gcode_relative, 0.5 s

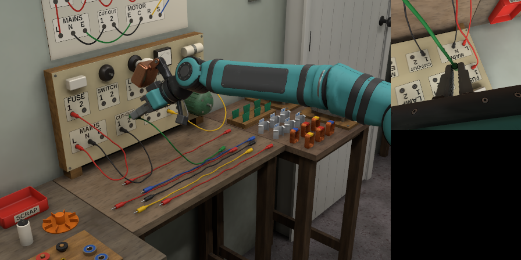R 909 -227 219, 81 0 -59, 11 98 15, 10. Base. Camera 294 852 723, 34 -84 -41, -93 -37 -3

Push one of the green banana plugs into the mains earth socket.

G91 G1 X82.8 Y-25.5 Z-83.4 A1.0 B0.6 C-12.1 S0.2
